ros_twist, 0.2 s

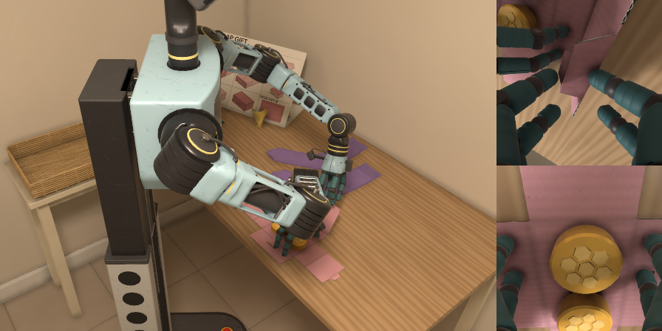R 346 72 14, -1 0 -100, -82 -58 0, 110, tips 18 -63 131, 19 63 131, -19 63 132, -19 -63 131. L 446 157 101, -10 -37 -92, 53 77 -36, 25, tips 19 15 128, 19 -26 132, -19 -25 131, -19 25 131. Base. Camera 140 -906 1032, 4 79 -61, 100 -4 3

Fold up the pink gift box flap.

right_twist: {linear: {x: 0.000, y: 0.000, z: 0.000}, angular: {x: 0.00, y: 0.00, z: 0.00}}
right_gripper: {position: 0.095}
right_thumb: {thumb_x: 0.000, thumb_y: 0.000, thumb_z: 0.000}
right_index: {index_x: 0.000, index_y: 0.000, index_z: 0.000}
right_middle: {middle_x: 0.000, middle_y: -0.001, middle_z: -0.005}
right_ring: {ring_x: 0.000, ring_y: 0.000, ring_z: 0.000}
left_twist: {linear: {x: -0.046, y: -0.032, z: 0.036}, angular: {x: 0.00, y: 0.00, z: 0.00}}
left_gripper: {position: 0.027}
left_thumb: {thumb_x: -0.004, thumb_y: 0.018, thumb_z: 0.007}
left_index: {index_x: 0.000, index_y: 0.000, index_z: 0.000}
left_middle: {middle_x: 0.000, middle_y: 0.000, middle_z: 0.000}
left_ring: {ring_x: 0.000, ring_y: 0.000, ring_z: 0.000}
cmd_vel: {linear: {x: 0.000, y: 0.000}, angular: {z: 0.00}}
